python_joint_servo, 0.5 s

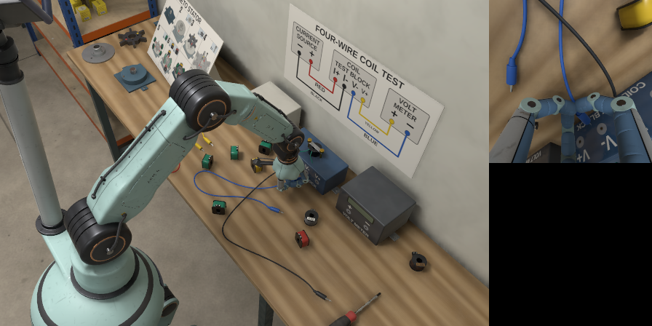R joints 3 36 97 2 31 -20, 536 -30 33, 13 0 -99, 95 27 13, 0, tips 0 1 131, 9 9 133, -10 1 132. Torso joints 265. Base. Camera -86 -629 1173, 38 51 -77, 80 -60 0
arm.servo_j([0.058, 0.628, 1.699, 0.034, 0.538, -0.357])
arm.gripper.move(0.000)
arm.move_thumb(0.000, 0.001, 0.131)
arm.move_index(0.009, 0.009, 0.133)
arm.move_middle(-0.010, 0.001, 0.132)
torso.move(0.265)
base.move(0.000, 0.000, 0.000)

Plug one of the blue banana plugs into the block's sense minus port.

arm.servo_j([0.059, 0.610, 1.746, 0.031, 0.440, -0.486])
arm.gripper.move(0.002)
arm.move_thumb(0.000, 0.012, 0.122)
arm.move_index(-0.007, -0.004, 0.119)
arm.move_middle(0.007, -0.004, 0.119)
